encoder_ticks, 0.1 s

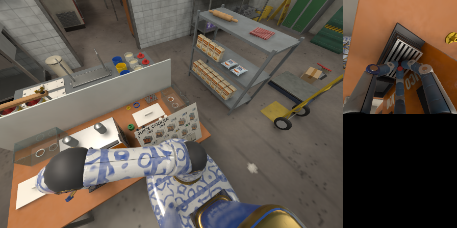R joints -73 58 -5 90 -12 31 79, 286 471 75, 18 -2 -98, 98 3 18, 8, tips 0 -13 146, 11 6 146, -10 5 147. Torso joints 587. Base. Camera 0 117 878, 47 -27 -84, -49 -87 0
1221,2709,1991,3066,1914,2397,2943,8,0,-13,146,11,6,146,-10,5,147,587,0,0,2048

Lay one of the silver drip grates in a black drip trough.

1266,2717,2027,3045,1927,2420,2902,0,0,-4,141,1,1,141,1,-1,140,587,0,0,2048
